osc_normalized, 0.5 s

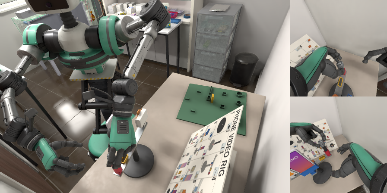R 610 163 212, -31 70 -64, 92 40 -1, 72, tips 14 3 124, 24 90 126, 6 91 125, -10 40 66, -21 39 60. L 628 291 245, 17 -39 -91, -95 -32 -4, 33, tips 16 -22 125, 24 -70 125, 7 -71 126, -10 -41 57, -22 -41 51. Base. Camera 869 474 721, -73 -14 -68, -7 99 -12

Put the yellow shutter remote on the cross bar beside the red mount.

[0.000, 0.000, 0.000, 0.000, 0.000, 0.000, -0.51, 0.000, 0.000, 0.000, 0.000, 0.000, 0.000, 0.000, 0.000, 0.000, 0.000, 0.000, 0.000, 0.000, 0.000, 0.000, -0.038, 0.101, 0.205, 0.000, 0.000, 0.000, 0.21, 0.001, -0.014, 0.000, 0.000, 0.000, 0.000, 0.000, 0.000, 0.000, 0.001, -0.003, 0.042, 0.004, 0.007, 0.042, 0.000, 0.000, 0.000]
